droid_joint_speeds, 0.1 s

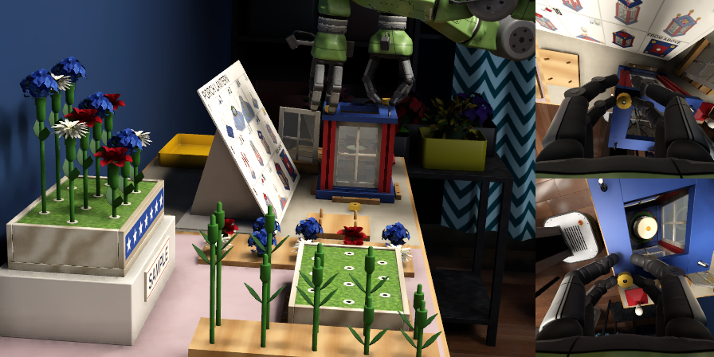R joints -18 5 47 67 112 161 139, 518 -41 201, 1 7 -100, 98 -18 0, 15, tips 19 -16 147, 18 16 147, -18 19 147, -18 -19 146. L joints -14 33 47 19 140 116 -108, 656 65 202, 7 1 -100, 14 -99 0, 16, tips 18 16 147, 18 -16 147, -18 -19 147, -18 18 147. Torso joints 831. Base. Camera 620 1903 537, 8 -96 -26, -100 -9 3

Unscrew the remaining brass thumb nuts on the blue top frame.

[0.00, -0.16, 0.33, -0.27, 0.13, -0.10, -1.01, 0.91, 0.000, 0.010, -0.010, 0.000, -0.027, -0.010, 0.000, -0.062, -0.015, 0.000, 0.014, -0.008, -0.01, -0.04, -0.06, 0.17, -0.17, 0.17, 1.02, 0.98, 0.000, -0.039, -0.012, 0.000, 0.043, -0.012, 0.000, 0.051, -0.020, 0.000, -0.045, -0.009, 0.000, 0.000, 0.000, 0.00]
